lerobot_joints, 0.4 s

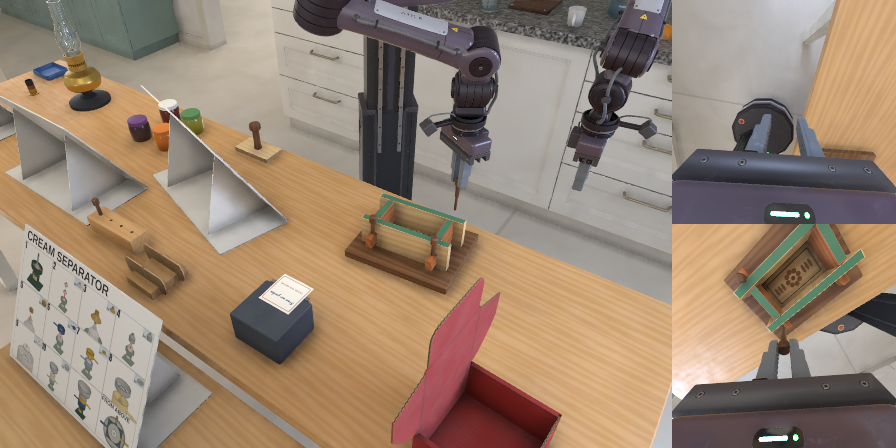R joints 75 -3 -106 77 -73 -11 61, 398 78 991, 0 -1 -100, -94 -33 0, 14. L joints 85 63 -121 99 -55 -7 -1, 408 341 971, -1 -1 -100, 81 -58 0, 34. Torso joints 945. Base. Camera 1306 -225 1666, -76 3 -65, 7 100 -4
{"right_j1.pos": 75.2, "right_j2.pos": -2.8, "right_j3.pos": -105.6, "right_j4.pos": 76.9, "right_j5.pos": -72.5, "right_j6.pos": -11.3, "right_j7.pos": 60.9, "right_grip.pos": 13, "left_j1.pos": 84.9, "left_j2.pos": 62.8, "left_j3.pos": -121.4, "left_j4.pos": 99.4, "left_j5.pos": -54.8, "left_j6.pos": -7.3, "left_j7.pos": -0.8, "left_grip.pos": 31, "t1.pos": 945.2, "forward.pos": 0.0, "left.pos": 0.0, "turn_left.pos": 0.0}

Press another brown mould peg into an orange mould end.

{"right_j1.pos": 74.6, "right_j2.pos": -3.7, "right_j3.pos": -106.5, "right_j4.pos": 76.6, "right_j5.pos": -72.2, "right_j6.pos": -12.8, "right_j7.pos": 61.6, "right_grip.pos": 0, "left_j1.pos": 84.9, "left_j2.pos": 62.8, "left_j3.pos": -121.4, "left_j4.pos": 99.4, "left_j5.pos": -54.8, "left_j6.pos": -7.3, "left_j7.pos": -0.9, "left_grip.pos": 31, "t1.pos": 945.1, "forward.pos": 0.0, "left.pos": 0.0, "turn_left.pos": 0.0}
